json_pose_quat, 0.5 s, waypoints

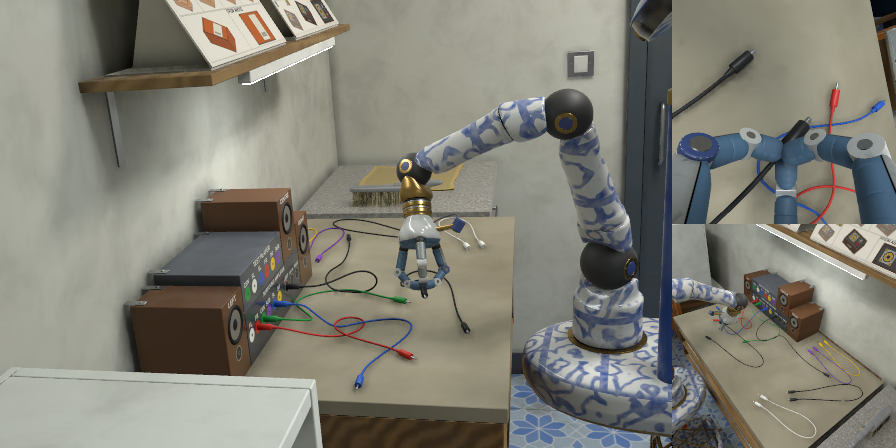R 404 193 80, -16 53 -83, 71 65 27, 1, tips 0 -9 132, 6 3 129, -7 6 133. Base. Camera 29 1586 687, 35 -89 -30, -94 -34 -8
{"arm": {"position": [0.404, 0.193, 0.080], "rotation": [0.182, -0.355, -0.889, -0.223], "gripper": 0.001, "thumb": [0.000, -0.009, 0.132], "index": [0.006, 0.003, 0.129], "middle": [-0.007, 0.006, 0.133]}, "base": [0.000, 0.000, 0.000]}

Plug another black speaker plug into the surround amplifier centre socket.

{"arm": {"position": [0.487, 0.158, 0.084], "rotation": [0.119, -0.615, -0.729, -0.276], "gripper": 0.000, "thumb": [0.000, 0.001, 0.126], "index": [-0.001, -0.001, 0.124], "middle": [0.005, -0.003, 0.122]}}
